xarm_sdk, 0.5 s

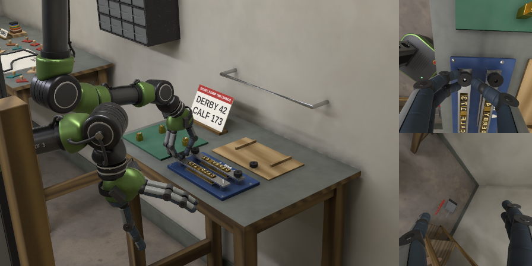R 362 -230 229, 67 -2 -74, 74 -2 67, 126, tips 0 -75 146, 12 74 147, -12 74 147. L 308 460 48, 0 0 -100, 78 63 0, 16, tips 0 17 144, 12 -17 146, -12 -14 145. Base. Camera 548 -1250 888, -10 91 -41, 100 9 -4
right.set_servo_cartesian([361.5, -230.5, 229.1, 137.8, 0.0, 88.2])
right.set_gripper_position(850)
right.move_thumb(0.0, -74.9, 145.6)
right.move_index(11.5, 73.7, 146.7)
right.move_middle(-11.5, 73.7, 146.7)
left.set_servo_cartesian([308.1, 460.0, 47.8, -180.0, 0.0, 128.9])
left.set_gripper_position(105)
left.move_thumb(0.0, 16.9, 144.2)
left.move_index(11.5, -17.4, 145.7)
left.move_middle(-11.5, -14.0, 144.6)
base.move(0.0, 0.0, 0.0)

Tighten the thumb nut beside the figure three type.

right.set_servo_cartesian([361.5, -230.6, 229.0, 137.8, 0.0, 88.2])
right.move_index(11.5, 73.6, 146.8)
right.move_middle(-11.5, 73.6, 146.8)
left.set_servo_cartesian([307.3, 459.2, 49.1, -179.7, 0.0, 75.6])
left.set_gripper_position(5)
left.move_thumb(0.0, -3.3, 134.9)
left.move_index(11.5, 0.0, 138.8)
left.move_middle(-11.5, -1.5, 139.7)
base.move(0.0, 0.2, 0.0)
